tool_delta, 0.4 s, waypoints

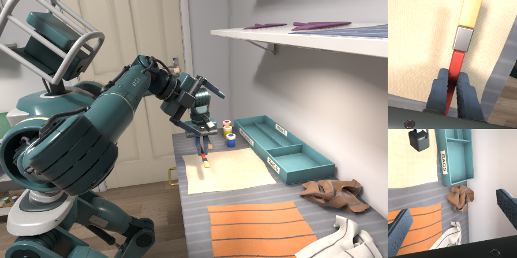R 22 227 644, 71 64 30, 60 -77 24, 110. L 0 438 820, 0 100 0, -99 0 -14, 13. Base. Camera 498, -3 39 92, 100 7 0

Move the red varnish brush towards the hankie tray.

R500500500 L529494521500501500496 B500500500
